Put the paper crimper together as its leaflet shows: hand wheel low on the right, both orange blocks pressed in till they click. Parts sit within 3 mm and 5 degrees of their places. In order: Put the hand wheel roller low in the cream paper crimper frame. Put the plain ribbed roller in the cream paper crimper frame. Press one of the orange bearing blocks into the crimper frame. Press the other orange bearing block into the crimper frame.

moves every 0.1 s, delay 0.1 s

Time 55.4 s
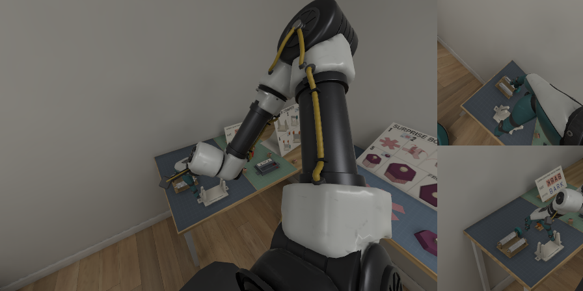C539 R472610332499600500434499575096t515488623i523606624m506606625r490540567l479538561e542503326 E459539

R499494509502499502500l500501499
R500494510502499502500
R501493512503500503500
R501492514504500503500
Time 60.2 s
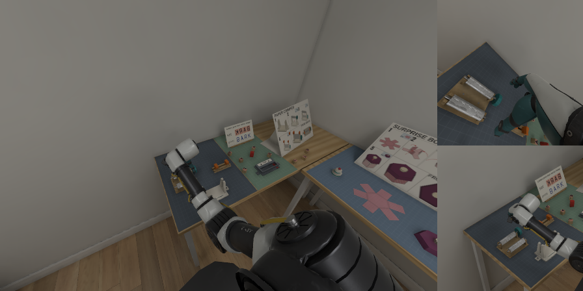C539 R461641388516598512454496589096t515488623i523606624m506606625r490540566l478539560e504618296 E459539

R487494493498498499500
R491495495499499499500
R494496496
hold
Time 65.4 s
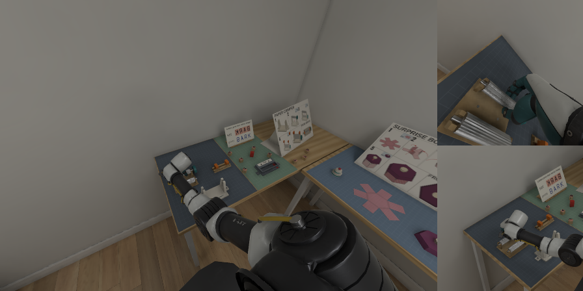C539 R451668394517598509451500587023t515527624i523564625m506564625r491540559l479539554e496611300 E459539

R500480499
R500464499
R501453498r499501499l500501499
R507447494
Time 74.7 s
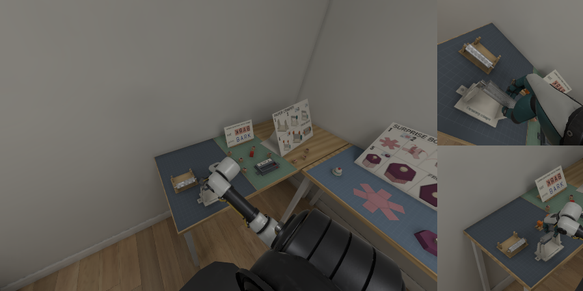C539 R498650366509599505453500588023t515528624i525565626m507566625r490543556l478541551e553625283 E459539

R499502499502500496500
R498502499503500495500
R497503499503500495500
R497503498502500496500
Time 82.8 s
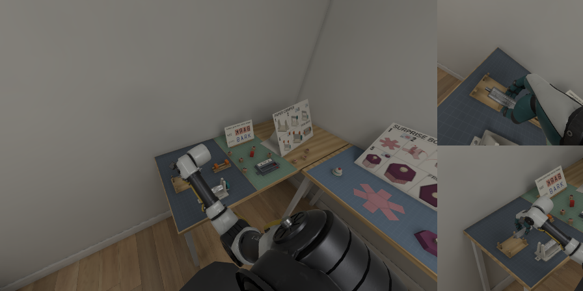C539 R468642372497600499452499588023t516528624i523566625m507566625r490542556l478542551e520625289 E459539

R550499482498500503500
R546501483498500503500
R535507486498500502500
R522511490
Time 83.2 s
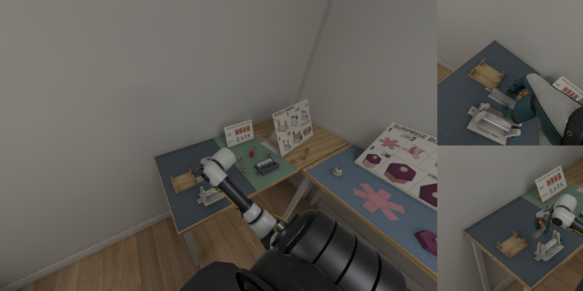C539 R488642365492600497452499588023t515528624i523566625m507566625r490543556l478542551e552623289 E459539

R510511495
R503507498
hold
R499501500
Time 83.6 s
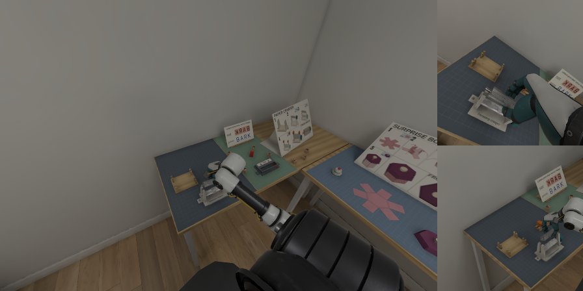C539 R494646363491600496452500588023t515528624i523566625m507566625r490543556l478542551e563620287 E459539

hold
hold
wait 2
R499498499
R498498499
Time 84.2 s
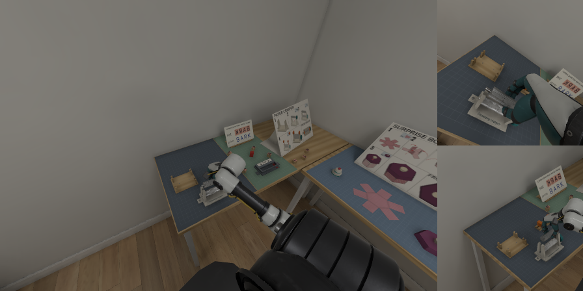C539 R494647363492600496452500588023t515528624i523566625m507566625r490543556l478542551e563620287 E459539

hold
hold
hold
R499499500
R500501501500499501500
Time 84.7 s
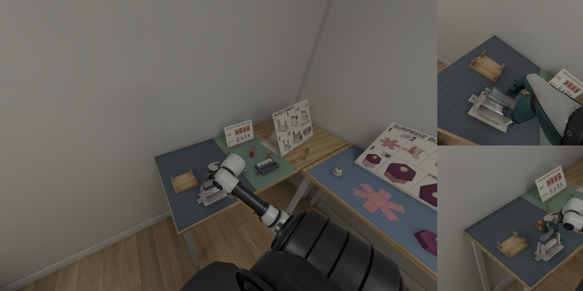C539 R494647363492600496452500588023t515528624i523566625m507566625r490543556l478542551e563620287 E459539

R500503501
R499504500500500501500
R498504499
R499503499500500499500
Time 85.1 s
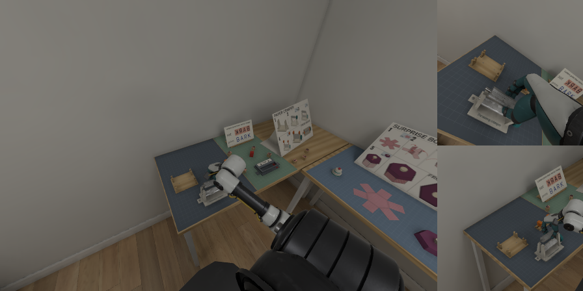C539 R494649363490599495451499587023t515528624i523566625m507566625r490543556l478542551e563620287 E459539

R500502500501500498500
R500502500502500497500
R499503499502500496500
R498504498503500495500
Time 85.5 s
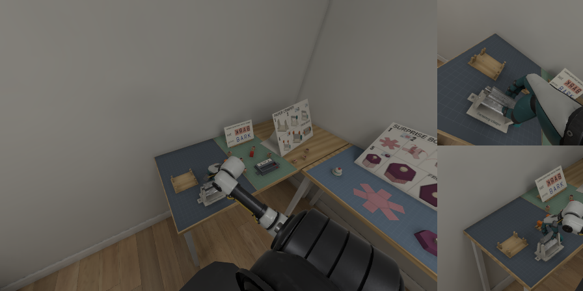C539 R494651363493600497451499587023t515528624i523566625m507566625r490543556l478542551e561621285 E459539

R497504498503500495500
R498503499
R499503499
R499503499500500499500
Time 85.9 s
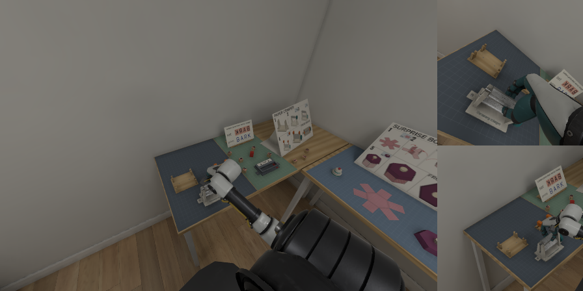C539 R494653363499600500451499587023t515528624i523566625m507566625r490543556l478542551e556625282 E459539

hold
hold
hold
R499505499
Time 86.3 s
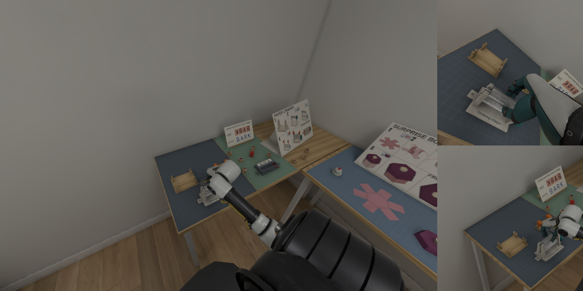C539 R494654363499600500451500587023t515528624i523566625m507566625r490543556l478542551e555625282 E459539

R499512499
R500513499
R500509499t501515496i499492498m499492498
R499504499t500505499i500497499m500497499
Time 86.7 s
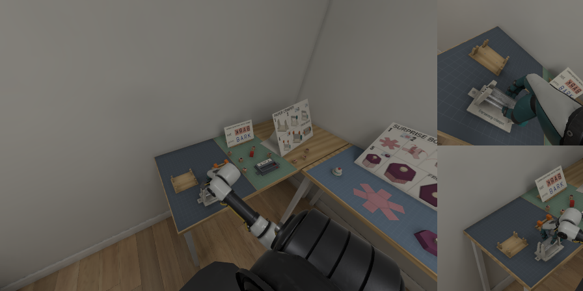C539 R494659363499600500451500587023t515528624i523566625m507566625r490543556l478542551e554626280 E459539

Rt500499500i500501500m500501500
Rt500497500i500503500m500503500
Rt500495500i500505500m500505500
Rt500494500i500506500m500506500r500498504l500500503
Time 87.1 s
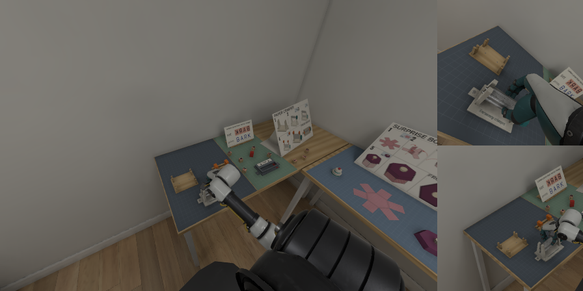C539 R494660363499600500451500587028t515525624i524568625m506568626r490543556l478542551e553626279 E459539

Rt500496500i500504500m500504500l500499503
Rr500498507l501498506
R499498500t500495500i500504500m500505500r500500504
R499493500t500484500i500516500m500516500r500500504l500500503
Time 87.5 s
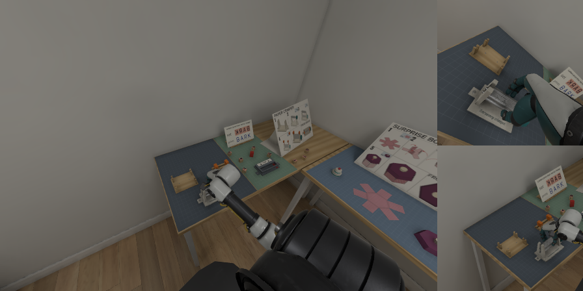C539 R494660363499600500451500587038t515521624i524573625m506573626r490541562l479540556e554626279 E459539

R499487500t500483500i500517500m500517500r500500502l500500502
R500479499r500500502
R499473499r500500502
R499474499l500500501
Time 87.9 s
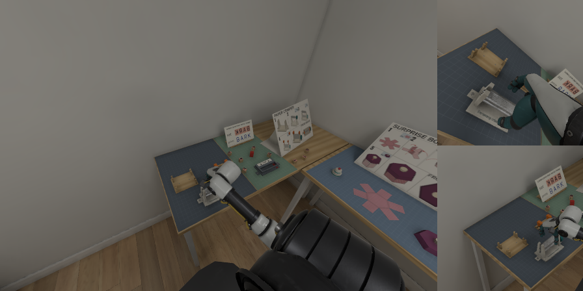C539 R494654363499600500451500587071t515504624i524590626m507590626r490541565l478540559e555625281 E459539

R499479500r500499501
R499486499
R499492499
R499496499
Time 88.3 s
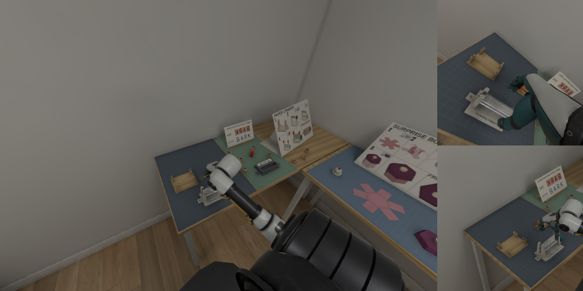C539 R494647363499600500451500587073t515503624i524590626m507591626r490540566l478540559e556624285 E459539

hold
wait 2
Ri500501500m500499500
Rt500496500i498505500m499487497
Rt500491500i495510500m498465482
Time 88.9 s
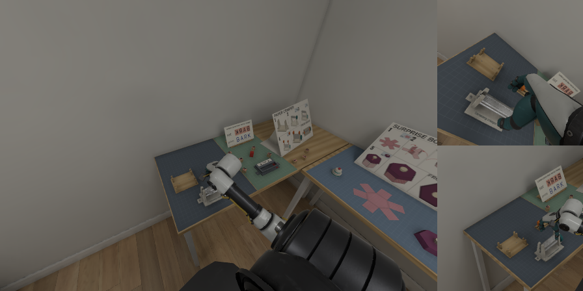C539 R494646363499600500451500587073t515503624i524591626m507590626r490540566l478540559e556623285 E459539

Rt500487499i493513499m499459463
Rt500489499i493509498m501469454
hold
Rm501497486
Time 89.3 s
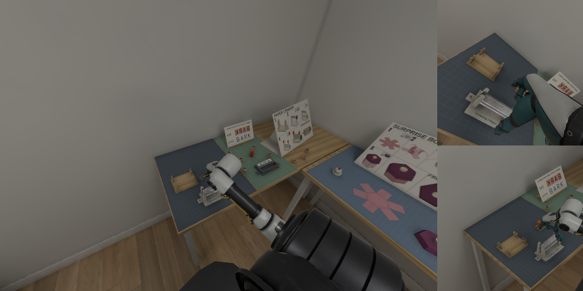C539 R494646363499600500451500587071t515489623i516604624m506545582r490540566l478540559e556623285 E459539

Ri500502499m500500496
hold
R501499503t500511501i500488501
R503499509t500516501i500488500
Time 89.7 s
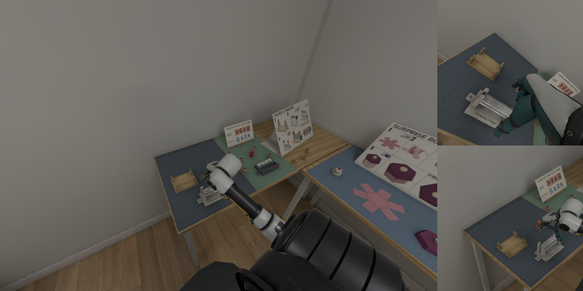C539 R494646363499600500451500587070t515488623i515602625m506544574r490540566l478540559e556623285 E459539

R506499520t500515501i500490500
R510499531t500512500i500491499
R514500540t500513500i500488500
R516500545t500507500i500493500
